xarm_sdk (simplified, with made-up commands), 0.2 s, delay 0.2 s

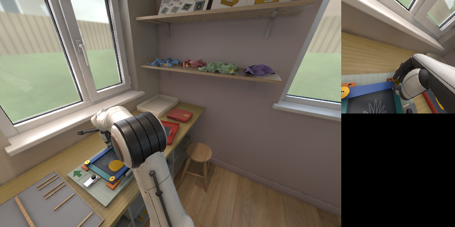R 743 -54 865, 0 1 -100, 94 -34 0, 16, tips 21 49 176, 33 86 178, 9 86 177, -14 61 79, -31 60 72. Base. Camera 9 95 1452, 64 -59 -49, -68 -73 0
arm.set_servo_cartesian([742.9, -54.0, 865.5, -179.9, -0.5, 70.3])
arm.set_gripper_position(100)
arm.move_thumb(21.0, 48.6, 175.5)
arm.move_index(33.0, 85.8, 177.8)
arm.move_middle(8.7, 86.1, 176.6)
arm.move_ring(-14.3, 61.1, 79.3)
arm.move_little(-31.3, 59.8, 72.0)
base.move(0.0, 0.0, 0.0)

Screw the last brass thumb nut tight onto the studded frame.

arm.set_servo_cartesian([743.3, -54.4, 866.5, -180.1, 0.5, 43.8])
arm.set_gripper_position(7)
arm.move_thumb(22.6, 63.2, 171.6)
arm.move_index(31.7, 78.1, 175.5)
arm.move_middle(8.4, 80.4, 174.5)
arm.move_ring(-14.4, 61.5, 79.0)
arm.move_little(-30.8, 59.7, 72.0)
base.move(-0.1, 0.1, 0.0)
